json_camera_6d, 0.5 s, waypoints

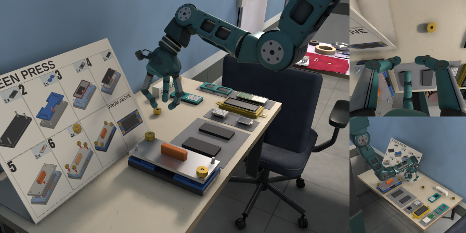R -32 -42 998, -3 87 49, 92 -17 35, 37, tips 0 -27 153, 23 14 152, -23 13 152. Base. Camera 1392, 3 -87 -49
{"arm": {"position": [-0.032, -0.042, 0.998], "rotation": [-0.390, -0.463, 0.796, 0.920, -0.166, 0.354], "gripper": 0.037, "thumb": [0.000, -0.027, 0.153], "index": [0.023, 0.014, 0.152], "middle": [-0.023, 0.013, 0.152]}, "base": [0.000, 0.000, 0.000]}

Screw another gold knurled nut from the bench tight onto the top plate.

{"arm": {"position": [-0.047, -0.061, 1.028], "rotation": [-0.977, -0.154, 0.147, 0.205, -0.494, 0.845], "gripper": 0.037, "thumb": [0.000, -0.026, 0.152], "index": [0.024, 0.013, 0.152], "middle": [-0.023, 0.013, 0.152]}, "base": [0.000, 0.000, 0.000]}
